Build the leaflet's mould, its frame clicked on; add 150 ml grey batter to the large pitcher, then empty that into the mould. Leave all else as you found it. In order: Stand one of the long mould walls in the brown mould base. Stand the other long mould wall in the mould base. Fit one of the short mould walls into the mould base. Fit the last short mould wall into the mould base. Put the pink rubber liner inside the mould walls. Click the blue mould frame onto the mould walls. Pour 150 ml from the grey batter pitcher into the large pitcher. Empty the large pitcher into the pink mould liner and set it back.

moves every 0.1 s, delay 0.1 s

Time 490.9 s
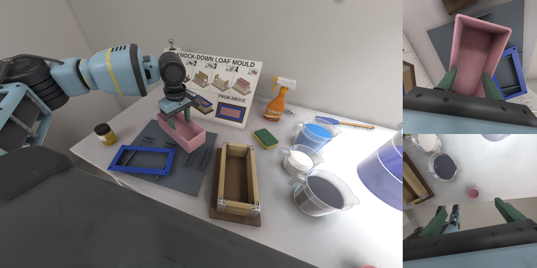C546 R604552257500600501594500467110e624498182 L484595347501600500423501436058e411537324 E520547

L535488471500519500500e526492507
L536491471500519500500e529494507
L536495471500519500500e531496507
L536497471500518500500e533497506
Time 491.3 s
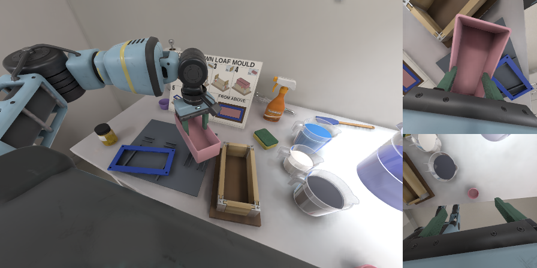C546 R604552257500600501594500467110e624498182 L499590334500600500408500462058e424534327 E520547

L537498470500518500500e535498504
L537498470500519500500e537498502
L537500470499519500500e538499501
L536501470499518500500e539500499
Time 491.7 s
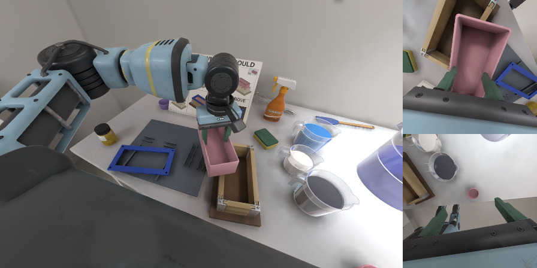C546 R604552257500600501594500467110e624498183 L515590321500600500401500489058e440533328 E520547

L535500472500518499500e538499497
L532501474501516499500
L521506483500510500500
L509507492500505500500
